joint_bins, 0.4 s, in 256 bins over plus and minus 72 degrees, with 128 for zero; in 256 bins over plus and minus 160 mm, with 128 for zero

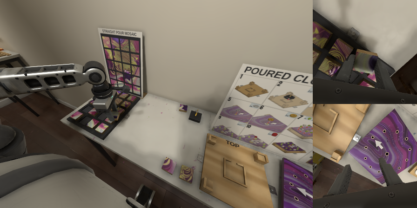R joints 78 87 -71 133 -85 95 3, 297 -324 131, 0 0 -100, 69 -72 0, 58. L joints 60 87 -68 127 84 -85 -26, 316 348 64, 0 0 -100, -91 -40 0, 41. Torso joints 377. Base. Head 25 44. Camera 115 35 434, 65 30 -69, 42 -91 0

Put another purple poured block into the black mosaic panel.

128 128 128 128 128 128 128 134 131 160 115 118 138 145 56 71 128 128 128 128 128 128
